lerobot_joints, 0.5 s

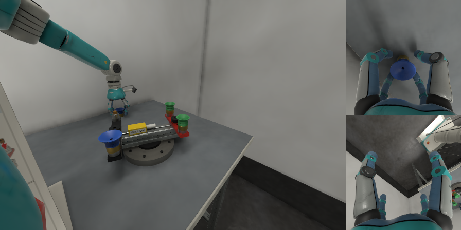R joints 95 66 -68 85 -75 105 132, 492 -310 360, 0 0 -100, 0 100 0, 126, tips 0 -73 123, 72 0 123, 0 72 123, -72 0 123. L joints 55 80 -88 58 -68 60 -85, 412 663 24, 0 0 -100, 37 -93 0, 62, tips 0 38 123, 37 0 123, 0 -37 123, -38 0 123. Torso joints 511. Base. Head 41 25. Camera 145 61 288, 68 60 -43, 66 -75 0
{"right_j1.pos": 95.0, "right_j2.pos": 66.0, "right_j3.pos": -67.5, "right_j4.pos": 84.9, "right_j5.pos": -74.9, "right_j6.pos": 105.0, "right_j7.pos": 132.0, "right_grip.pos": 100, "right_thumb_x.pos": 0.0, "right_thumb_y.pos": -72.6, "right_thumb_z.pos": 123.2, "right_index_x.pos": 72.4, "right_index_y.pos": 0.0, "right_index_z.pos": 123.3, "right_middle_x.pos": 0.0, "right_middle_y.pos": 72.4, "right_middle_z.pos": 123.3, "right_ring_x.pos": -72.4, "right_ring_y.pos": 0.0, "right_ring_z.pos": 123.3, "left_j1.pos": 54.9, "left_j2.pos": 80.3, "left_j3.pos": -88.1, "left_j4.pos": 57.6, "left_j5.pos": -67.6, "left_j6.pos": 59.6, "left_j7.pos": -85.5, "left_grip.pos": 49, "left_thumb_x.pos": 0.0, "left_thumb_y.pos": 37.8, "left_thumb_z.pos": 123.0, "left_index_x.pos": 37.4, "left_index_y.pos": 0.0, "left_index_z.pos": 123.1, "left_middle_x.pos": 0.0, "left_middle_y.pos": -37.3, "left_middle_z.pos": 123.2, "left_ring_x.pos": -38.0, "left_ring_y.pos": 0.0, "left_ring_z.pos": 122.8, "t1.pos": 511.4, "forward.pos": 0.0, "left.pos": 0.0, "turn_left.pos": 0.0, "pan.pos": 41.4, "tilt.pos": 25.2}

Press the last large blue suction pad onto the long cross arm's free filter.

{"right_j1.pos": 95.0, "right_j2.pos": 66.0, "right_j3.pos": -67.5, "right_j4.pos": 84.9, "right_j5.pos": -74.9, "right_j6.pos": 105.0, "right_j7.pos": 132.0, "right_grip.pos": 100, "right_thumb_x.pos": 0.0, "right_thumb_y.pos": -72.5, "right_thumb_z.pos": 123.2, "right_index_x.pos": 72.3, "right_index_y.pos": 0.0, "right_index_z.pos": 123.3, "right_middle_x.pos": 0.0, "right_middle_y.pos": 72.3, "right_middle_z.pos": 123.3, "right_ring_x.pos": -72.3, "right_ring_y.pos": 0.0, "right_ring_z.pos": 123.3, "left_j1.pos": 54.3, "left_j2.pos": 79.6, "left_j3.pos": -88.1, "left_j4.pos": 57.0, "left_j5.pos": -67.5, "left_j6.pos": 59.0, "left_j7.pos": -85.7, "left_grip.pos": 46, "left_thumb_x.pos": 0.0, "left_thumb_y.pos": 33.8, "left_thumb_z.pos": 123.0, "left_index_x.pos": 33.4, "left_index_y.pos": 0.0, "left_index_z.pos": 123.1, "left_middle_x.pos": 0.0, "left_middle_y.pos": -33.3, "left_middle_z.pos": 123.2, "left_ring_x.pos": -34.0, "left_ring_y.pos": 0.0, "left_ring_z.pos": 122.8, "t1.pos": 511.4, "forward.pos": 0.1, "left.pos": 0.0, "turn_left.pos": 0.0, "pan.pos": 41.4, "tilt.pos": 25.2}
